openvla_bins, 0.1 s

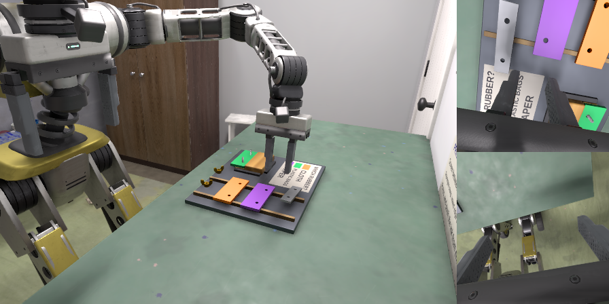R -201 -30 439, 0 91 41, -49 36 -80, 110. L 112 31 747, -6 95 31, -89 -19 40, 35. Base. Camera 397, 0 -91 -41

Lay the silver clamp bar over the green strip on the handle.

128 128 128 128 128 128 255 133 132 121 126 127 128 80 128 128 128
